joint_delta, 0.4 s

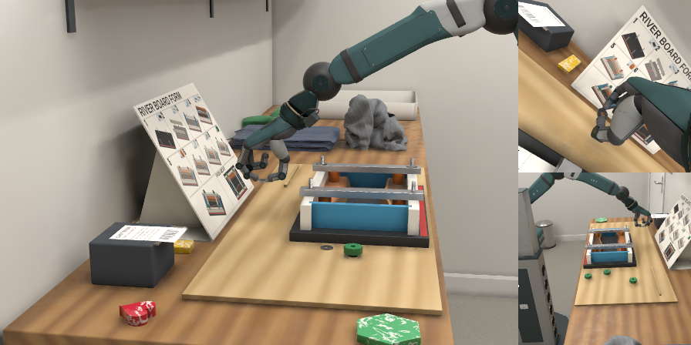R joints 90 42 76 23 0, 72 -704 101, 0 -3 -100, -1 -100 3, 10, tips 18 27 107, 18 60 108, 7 44 67. Torso joints 595. Base. Camera 1499 -443 462, -96 -18 -23, -18 98 -1

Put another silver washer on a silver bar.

R496374667462503490t500502499i501496498m500500498 B500500500
